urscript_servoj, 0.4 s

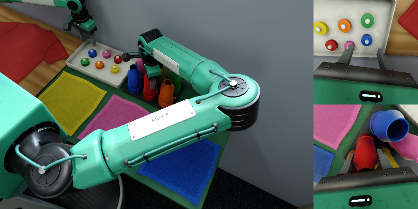R joints 109 39 -117 112 -81 71 -73, 533 -168 119, 0 1 -100, 63 77 1, 55. L joints 87 46 -91 107 87 -87 61, 564 206 106, 0 0 -100, 1 100 0, 60. Torso joints 591. Base. Camera 76 -476 841, 44 26 -86, 56 -83 4
servoj([1.8967, 0.6834, -2.0369, 1.9490, -1.4171, 1.2352, -1.2740]) # right
rq_move(126) # right
servoj([1.5129, 0.7942, -1.5860, 1.8620, 1.5129, -1.5239, 1.0625]) # left
rq_move(116) # left
set_torso([0.591])
set_base([0.000, 0.000, 0.0000])

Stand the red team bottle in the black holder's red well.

servoj([1.8788, 0.6814, -2.0436, 1.9467, -1.4357, 1.2211, -1.2691]) # right
rq_move(136) # right
set_base([0.000, 0.000, 0.0006])
